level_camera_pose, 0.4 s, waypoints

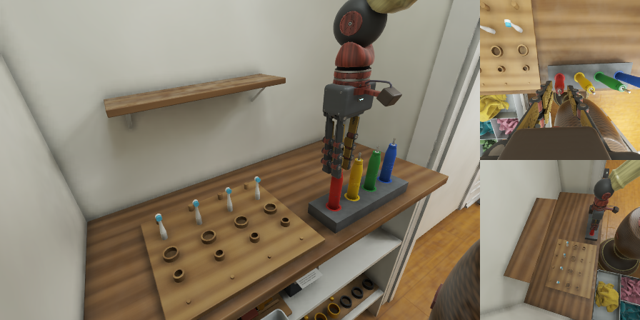R 207 272 463, 1 100 0, 87 0 50, 33. Base. Camera 432, -3 47 88, 100 7 0
R552568366501600500587500550033 B500500500

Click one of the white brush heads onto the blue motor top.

R551561366501600500587500550033
